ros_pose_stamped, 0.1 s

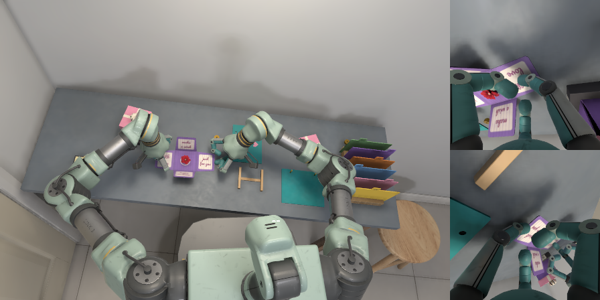R 475 22 812, -13 50 -86, -23 83 52, 10, tips 0 1 146, 17 9 108, -17 10 108. L 489 222 812, -1 -14 -99, 8 99 -14, 13, tips 0 -5 144, 16 -10 108, -17 -9 108. Base. Camera -14 144 1929, 43 -12 -90, -6 -99 11
right_pose: {position: {x: 0.4746, y: 0.0219, z: 0.8118}, orientation: {x: 0.130, y: -0.955, z: -0.265, w: 0.034}}
right_gripper: {position: 0.0103}
right_thumb: {thumb_x: 0.0000, thumb_y: 0.0010, thumb_z: 0.1464}
right_index: {index_x: 0.0169, index_y: 0.0092, index_z: 0.1080}
right_middle: {middle_x: -0.0166, middle_y: 0.0096, middle_z: 0.1085}
left_pose: {position: {x: 0.4894, y: 0.2216, z: 0.8118}, orientation: {x: -0.039, y: -0.997, z: 0.072, w: 0.001}}
left_gripper: {position: 0.0127}
left_thumb: {thumb_x: 0.0000, thumb_y: -0.0051, thumb_z: 0.1436}
left_index: {index_x: 0.0160, index_y: -0.0099, index_z: 0.1080}
left_middle: {middle_x: -0.0166, middle_y: -0.0094, middle_z: 0.1082}
base: {forward: 0.0000, left: 0.0000, turn_left: 0.000}

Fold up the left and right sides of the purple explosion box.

right_pose: {position: {x: 0.4755, y: 0.0254, z: 0.8165}, orientation: {x: 0.130, y: -0.955, z: -0.265, w: 0.035}}
right_gripper: {position: 0.0102}
right_thumb: {thumb_x: 0.0000, thumb_y: 0.0003, thumb_z: 0.1472}
right_index: {index_x: 0.0170, index_y: 0.0092, index_z: 0.1079}
right_middle: {middle_x: -0.0166, middle_y: 0.0100, middle_z: 0.1087}
left_pose: {position: {x: 0.4881, y: 0.2215, z: 0.8077}, orientation: {x: -0.040, y: -0.997, z: 0.071, w: 0.004}}
left_gripper: {position: 0.0118}
left_thumb: {thumb_x: 0.0000, thumb_y: 0.0039, thumb_z: 0.1487}
left_index: {index_x: 0.0161, index_y: -0.0100, index_z: 0.1079}
left_middle: {middle_x: -0.0168, middle_y: -0.0094, middle_z: 0.1081}
base: {forward: 0.0001, left: 0.0000, turn_left: 0.000}
